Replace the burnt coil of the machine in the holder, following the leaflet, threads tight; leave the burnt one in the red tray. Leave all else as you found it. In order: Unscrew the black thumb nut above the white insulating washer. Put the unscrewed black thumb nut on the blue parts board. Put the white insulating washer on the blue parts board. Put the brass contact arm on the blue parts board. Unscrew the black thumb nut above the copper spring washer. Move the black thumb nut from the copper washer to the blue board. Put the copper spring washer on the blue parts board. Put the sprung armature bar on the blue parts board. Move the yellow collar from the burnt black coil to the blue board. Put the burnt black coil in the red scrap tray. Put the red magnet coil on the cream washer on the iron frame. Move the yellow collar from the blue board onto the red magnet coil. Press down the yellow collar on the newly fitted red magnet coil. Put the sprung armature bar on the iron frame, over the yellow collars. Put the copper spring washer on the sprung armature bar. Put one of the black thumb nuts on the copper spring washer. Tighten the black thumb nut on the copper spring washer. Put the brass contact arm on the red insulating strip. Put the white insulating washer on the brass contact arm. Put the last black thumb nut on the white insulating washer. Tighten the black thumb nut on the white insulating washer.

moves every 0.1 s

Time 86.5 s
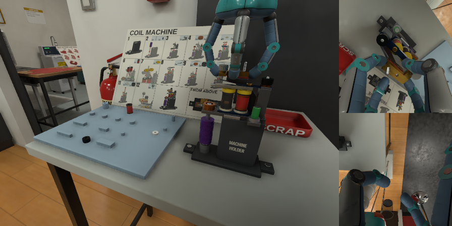C525 R590494277500600500542500409027t500480611i594500610m500520611r406500610e625436214 L528513317500600500461500408033t500523623i528500624m500476623r472500624e456466317 E522524

Lt500489500m500512500r499500499
Lt500500499i492500497m500501498r508500497
Lt500500497i486500496m500503496r514500496
Lt500497496i482500494m500506494r518500494
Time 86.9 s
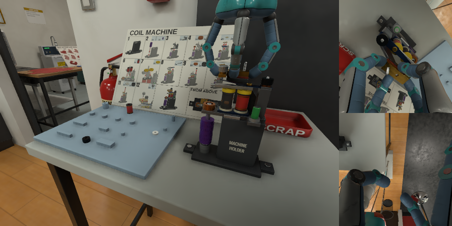C525 R590494277500600500542500409027t500480611i594500610m500520611r406500610e625436214 L528513317500600500461500408015t500514623i528500623m500485622r472500623e456466317 E522524

Li481500494m500507496r518500494
Li482500494r518500494
hold
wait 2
L500494499
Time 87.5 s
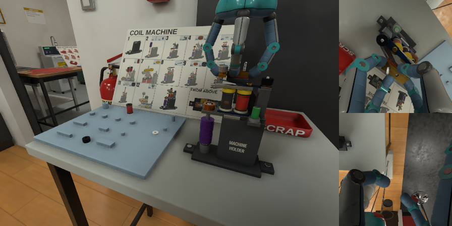C525 R590494277500600500542500409027t500480611i594500610m500520611r406500610e625436214 L528513317500600500461500408011t500512620i527500624m500488619r473500624e456466317 E522524

L500488499
L500481499
L497478501
L487483509m500503499
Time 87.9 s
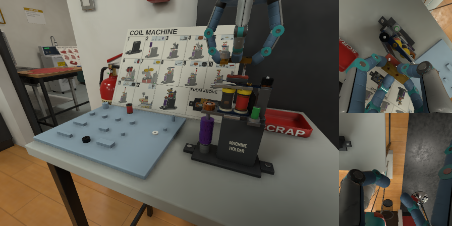C525 R590494277500600500542500409027t500480611i594500610m500520611r406500610e625436214 L528508317500600500461500408011t500513620i527500624m500488619r473500624e456463317 E522524

L475492517
L465506524e465503508
L460520527m500504498e460508508
L460530528e461517507
